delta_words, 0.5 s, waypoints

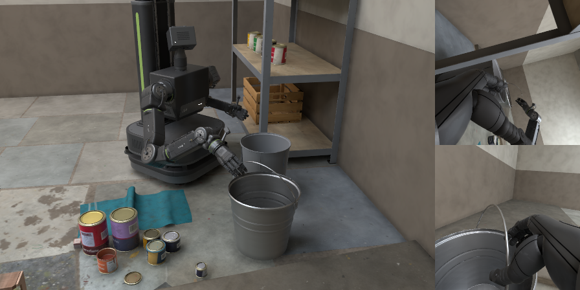R 92 717 1374, 67 74 -10, 17 -28 -94, 50, tips 12 6 104, 18 69 105, 3 69 105, -10 71 102, -24 72 92. L 106 724 2073, -44 -44 -79, -80 -21 56, 81, tips 13 10 103, 18 -89 104, 3 -89 105, -11 -90 102, -24 -88 86. Camera 1047, 0 41 91, 100 0 0

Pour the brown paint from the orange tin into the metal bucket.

R left 36 down 28 near 52 tipaway 22 cw 4 tipright 3 close 2t500501500i500502500m500502500r500501500l501501500 L right 0t500500500i500500500
